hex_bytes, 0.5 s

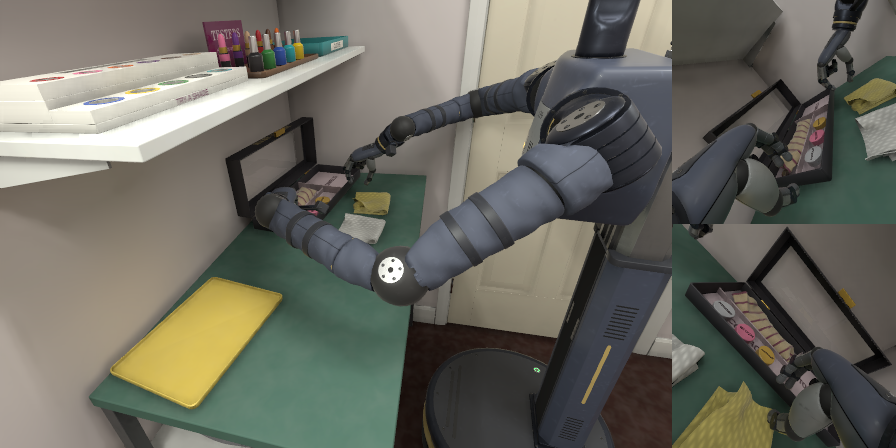R 48 470 1100, -14 97 17, -96 -18 21, 36, tips 15 22 124, 24 72 125, 6 73 125, -10 40 66, -21 39 59. L -144 456 845, -2 86 50, 3 50 -86, 30, tips 15 -24 124, 23 -69 126, 6 -69 125, -10 -40 66, -21 -39 60. Base. Camera 1021, -3 50 87, 100 6 0

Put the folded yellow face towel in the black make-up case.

800800800800800800A08800800800800800800800800800800800800800800800800800800800800800AF280080080080080080080080080080080080080080080073E800801
